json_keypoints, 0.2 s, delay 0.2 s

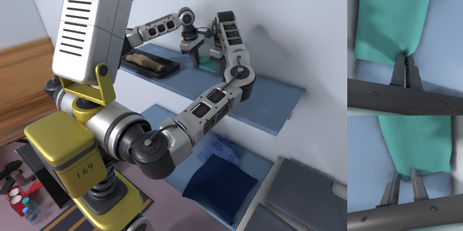R 581 -85 464, 18 5 -98, 98 -1 18, 22. L 579 39 458, 18 -17 -97, -98 -3 -17, 4. Base. Camera -159 -472 873, 58 52 -63, 65 -76 -3
{"right": {"points": [559.3, -91.0, 581.9, 559.9, -84.5, 460.2, 601.2, -84.8, 467.7]}, "left": {"points": [557.9, 59.8, 574.4, 566.9, 39.0, 455.9, 591.0, 39.8, 460.1]}, "base": [0.0, 0.0, 0.000]}

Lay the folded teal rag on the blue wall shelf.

{"right": {"points": [559.2, -91.2, 580.3, 561.4, -84.6, 459.0, 599.8, -84.9, 465.9]}, "left": {"points": [558.0, 59.7, 574.0, 566.0, 38.9, 455.4, 591.9, 39.8, 459.9]}}
